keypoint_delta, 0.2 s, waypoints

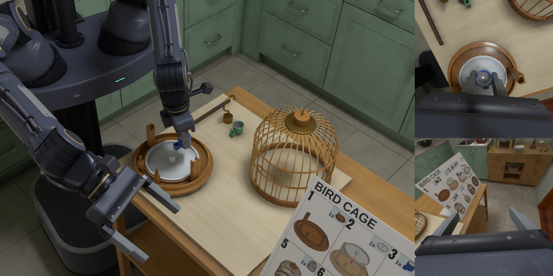R -66 801 562, 78 50 -38, -43 0 -90, 110. L -32 1004 1002, 14 99 6, 36 0 -93, 33. Base. Camera 1115, 2 71 71, 100 -3 0

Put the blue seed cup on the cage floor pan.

R500500500499500499499500500 L423488475487500536506500471 B501499500
